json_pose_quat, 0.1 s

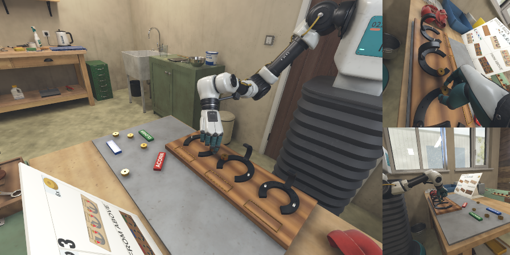R 452 -294 55, 0 0 -100, 63 77 0, 15, tips 17 25 124, 15 66 125, 7 45 70, -10 41 61, -22 41 56. Base. Camera 910 15 447, -64 -59 -50, -70 71 5
{"arm": {"position": [0.452, -0.294, 0.055], "rotation": [0.001, 0.335, 0.942, -0.001], "gripper": 0.015, "thumb": [0.017, 0.025, 0.124], "index": [0.015, 0.066, 0.125], "middle": [0.007, 0.045, 0.070], "ring": [-0.010, 0.041, 0.061], "little": [-0.022, 0.041, 0.056]}, "base": [0.000, 0.000, 0.000]}

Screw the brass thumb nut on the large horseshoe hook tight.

{"arm": {"gripper": 0.011, "thumb": [0.003, 0.029, 0.124], "index": [0.029, 0.062, 0.125], "middle": [0.007, 0.045, 0.069], "little": [-0.021, 0.041, 0.055]}}
